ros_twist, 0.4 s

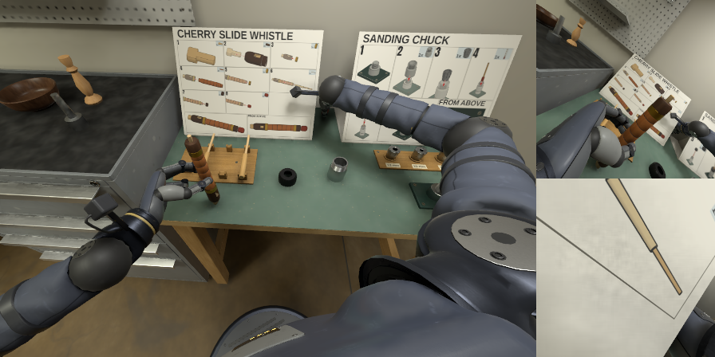R 624 -516 879, 14 -25 -96, 75 -60 27, 16, tips 15 32 124, 23 63 125, 6 62 125, -9 40 59, -21 40 54. L 440 -38 977, 12 -96 -25, -99 -12 -1, 20, tips 15 -29 124, 23 -64 125, 7 -65 125, -10 -43 56, -22 -42 51. Base. Camera 117 -34 1336, 55 -28 -79, -45 -89 0

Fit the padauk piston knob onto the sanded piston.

right_twist: {linear: {x: -0.006, y: 0.008, z: 0.037}, angular: {x: 0.00, y: 0.00, z: 0.00}}
right_gripper: {position: 0.001}
right_thumb: {thumb_x: 0.000, thumb_y: 0.000, thumb_z: 0.000}
right_index: {index_x: 0.000, index_y: 0.000, index_z: 0.000}
right_middle: {middle_x: 0.000, middle_y: 0.000, middle_z: 0.000}
right_ring: {ring_x: -0.002, ring_y: 0.002, ring_z: -0.003}
right_little: {little_x: -0.001, little_y: 0.002, little_z: -0.004}
left_twist: {linear: {x: 0.000, y: 0.000, z: 0.000}, angular: {x: 0.00, y: 0.00, z: 0.00}}
left_gripper: {position: 0.005}
left_thumb: {thumb_x: 0.000, thumb_y: 0.000, thumb_z: 0.000}
left_index: {index_x: 0.000, index_y: 0.000, index_z: 0.000}
left_middle: {middle_x: 0.000, middle_y: 0.000, middle_z: 0.000}
left_ring: {ring_x: 0.000, ring_y: 0.000, ring_z: 0.000}
left_little: {little_x: 0.000, little_y: 0.000, little_z: 0.000}
cmd_vel: {linear: {x: 0.000, y: 0.000}, angular: {z: 0.000}}
